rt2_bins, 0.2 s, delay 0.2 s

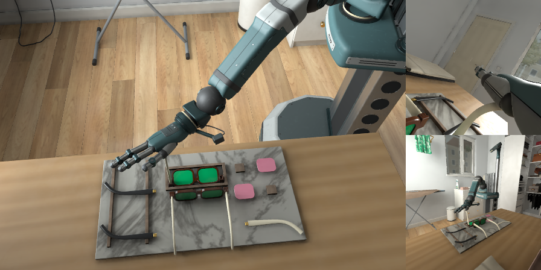R 633 627 91, 30 52 -80, 69 46 56, 29, tips 56 104 74, 27 143 97, 4 153 102. Base. Camera 450 1030 846, 7 -58 -81, -99 -12 0

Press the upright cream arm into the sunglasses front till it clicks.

0 124 132 129 128 128 130 178 128 128 128 128 128 128 128 128 128 128 128 128
